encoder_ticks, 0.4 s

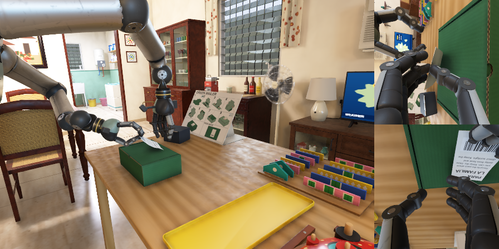R joints 99 10 -114 73 -71 15 63, 606 -68 162, 0 0 -100, 1 100 0, 33, tips 0 -27 145, 23 25 146, 0 24 146, -23 25 146. L joints 52 42 -108 121 41 -44 56, 519 7 146, 79 -48 -38, -41 4 -91, 0, tips 0 -4 139, 23 -23 146, 0 -15 144, -23 -23 147. Torso joints 772. Base. Camera 214 -800 411, 54 80 -25, 82 -57 -4
3178,2167,751,2874,1236,2222,2766,33,0,-27,145,23,25,146,0,24,146,-23,25,146,2639,2525,821,3427,2515,1542,2686,0,0,-4,139,23,-23,146,0,-15,144,-23,-23,147,772,0,0,2048

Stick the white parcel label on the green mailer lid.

3148,2054,752,2775,1237,2234,2788,34,0,-27,145,23,25,146,0,25,147,-23,25,147,2617,2516,815,3416,2518,1535,2678,0,0,-14,132,23,-23,146,0,1,137,-23,-23,146,772,0,0,2048
